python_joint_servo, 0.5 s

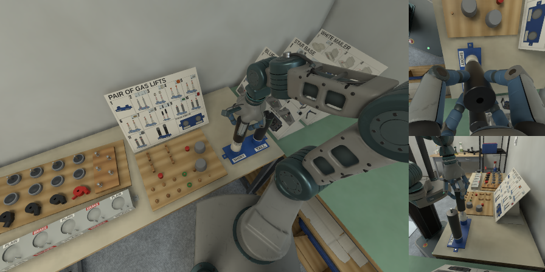R joints 38 -68 -15 134 4 54 47, 427 23 235, 12 3 -99, 94 -34 10, 44, tips 0 -31 157, 31 0 157, 0 32 157, -31 0 157. Torso joints 589. Base. Head 1 57. Camera 10 164 788, 55 1 -84, 2 -100 0
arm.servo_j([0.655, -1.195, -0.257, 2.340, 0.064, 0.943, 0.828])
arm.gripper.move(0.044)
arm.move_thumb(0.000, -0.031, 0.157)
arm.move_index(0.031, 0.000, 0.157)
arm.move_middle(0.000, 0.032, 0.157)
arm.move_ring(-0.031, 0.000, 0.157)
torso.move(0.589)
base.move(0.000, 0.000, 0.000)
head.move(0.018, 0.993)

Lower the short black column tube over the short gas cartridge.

arm.servo_j([0.760, -1.318, -0.097, 2.385, 0.053, 0.735, 0.862])
arm.gripper.move(0.029)
arm.move_thumb(0.000, -0.017, 0.152)
arm.move_index(0.008, -0.003, 0.147)
arm.move_middle(0.002, 0.011, 0.148)
arm.move_ring(-0.010, -0.003, 0.148)
head.move(0.016, 0.993)
